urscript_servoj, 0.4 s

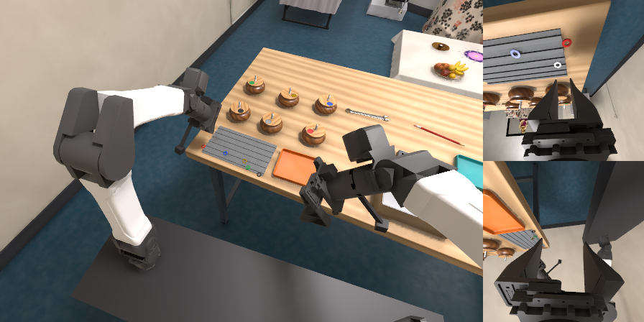R joints 33 -5 113 49 57 -34, 276 -71 981, -2 64 -77, -96 20 19, 75. L joints 0 14 108 23 85 -8, 489 296 911, 57 -8 -82, 15 99 1, 23. Camera 22 22 1495, 54 18 -83, 31 -95 0
servoj([0.5827, -0.0926, 1.9675, 0.8540, 0.9939, -0.5900]) # right
rq_move(0) # right
servoj([-0.0076, 0.2480, 1.8873, 0.3947, 1.4901, -0.1388]) # left
rq_move(178) # left

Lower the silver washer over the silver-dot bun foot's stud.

servoj([-0.0112, 0.2657, 1.8999, 0.3633, 1.4794, -0.0901]) # left
